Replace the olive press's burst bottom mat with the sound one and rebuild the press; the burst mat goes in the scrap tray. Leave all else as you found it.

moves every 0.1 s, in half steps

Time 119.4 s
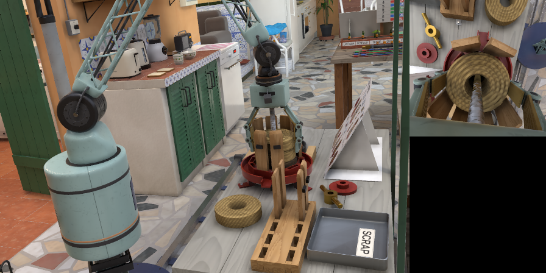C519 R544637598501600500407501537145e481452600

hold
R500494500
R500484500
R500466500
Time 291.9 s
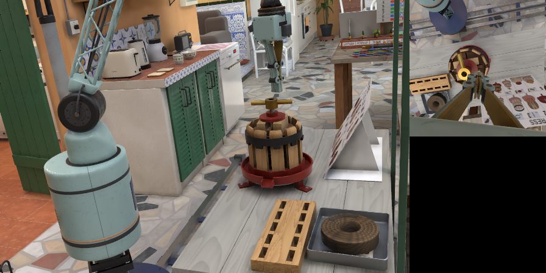C519 R551583608500600499563501578000e452434605

R508508507
R502510504
R500516500
R500524500
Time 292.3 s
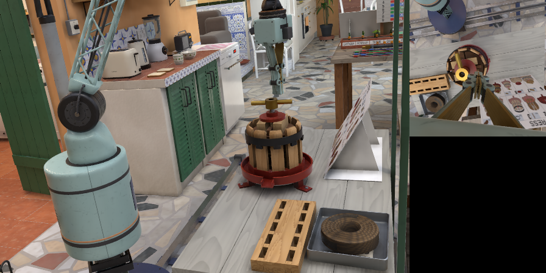C519 R552586608500600500563500578000e454435605

R500532500
R500534500
R500526500
R500514500
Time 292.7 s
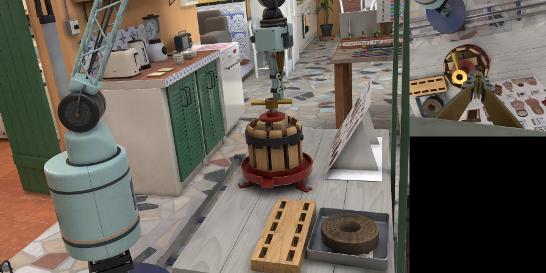C519 R552593609500600500563500578000e458437605

hold
R500500500
hold
R505500496
R514500482
